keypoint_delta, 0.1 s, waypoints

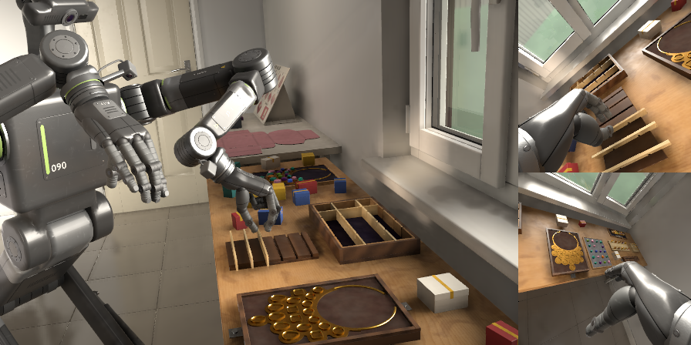R -211 209 711, 0 100 0, 79 0 -61, 96, tips 15 -12 123, 21 106 124, 4 106 125, -13 107 122, -28 104 102. L -31 399 975, 8 100 1, -99 8 -14, 12, tips 15 -33 124, 24 -60 126, 6 -61 125, -10 -41 66, -21 -39 60. Base. Camera 466, -2 28 96, 100 8 0

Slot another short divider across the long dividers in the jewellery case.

R500501501501500499501499499 L500505500504499500495500499t500500500i501500500m500501500r500500500l500500500 B500500499
